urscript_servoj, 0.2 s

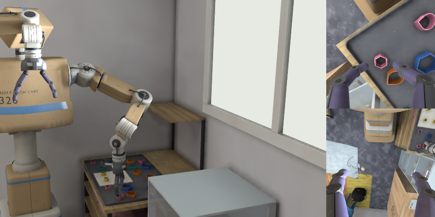R joints 146 -16 -98 72 -84 58 87, 284 25 513, 0 0 -100, 0 100 0, 126, tips 0 -74 146, 0 74 147. L joints 44 59 -80 106 -65 -29 94, 255 368 45, -1 0 -100, -83 55 1, 48, tips 0 33 146, 0 -32 146. Torso joints 590. Base. Camera 1780 -155 781, -88 43 -21, 43 90 1
servoj([2.5398, -0.2877, -1.7129, 1.2563, -1.4720, 1.0047, 1.5263]) # right
rq_move(0) # right
set_thumb([0.000, -0.074, 0.146]) # right
set_index([0.000, 0.074, 0.147]) # right
servoj([0.7655, 1.0338, -1.3951, 1.8474, -1.1325, -0.5127, 1.6479]) # left
rq_move(159) # left
set_thumb([0.000, 0.033, 0.146]) # left
set_index([0.000, -0.032, 0.146]) # left
set_torso([0.590])
set_base([0.000, 0.000, 0.0000])

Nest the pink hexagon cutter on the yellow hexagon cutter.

servoj([0.7622, 1.0328, -1.3959, 1.8464, -1.1256, -0.5201, 1.6445]) # left
rq_move(157) # left
set_base([0.000, 0.000, -0.0003])
